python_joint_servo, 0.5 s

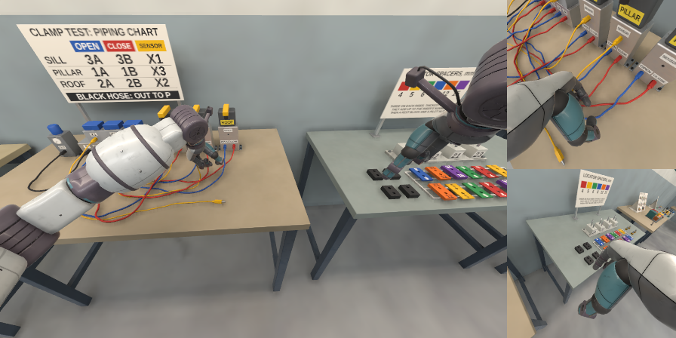R joints 126 83 -81 139 69 -104 114, 540 -393 258, 14 17 -98, 50 -86 -8, 60, tips 22 3 153, 21 113 154, 9 54 92. L joints 90 37 -59 101 51 -96 126, 804 111 74, 13 -54 -83, -40 -80 45, 13, tips 24 -34 133, 26 -82 135, 9 -54 93. Torso joints 420. Base. Head -4 40. Camera 227 -6 532, 76 -5 -64, -7 -100 0
right.servo_j([2.207, 1.451, -1.405, 2.418, 1.197, -1.819, 1.981])
right.gripper.move(0.060)
right.move_thumb(0.022, 0.003, 0.153)
right.move_index(0.021, 0.113, 0.154)
right.move_middle(0.009, 0.054, 0.092)
left.servo_j([1.570, 0.646, -1.027, 1.766, 0.894, -1.679, 2.199])
left.gripper.move(0.013)
left.move_thumb(0.024, -0.034, 0.133)
left.move_index(0.026, -0.082, 0.135)
left.move_middle(0.009, -0.054, 0.093)
torso.move(0.420)
base.move(0.000, 0.000, 0.000)
head.move(-0.070, 0.699)

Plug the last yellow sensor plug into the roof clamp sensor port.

right.servo_j([2.208, 1.450, -1.405, 2.419, 1.197, -1.822, 1.981])
right.gripper.move(0.061)
right.move_thumb(0.021, 0.003, 0.153)
left.servo_j([1.554, 0.790, -1.040, 1.946, 0.883, -1.542, 1.923])
left.move_thumb(0.024, -0.035, 0.133)
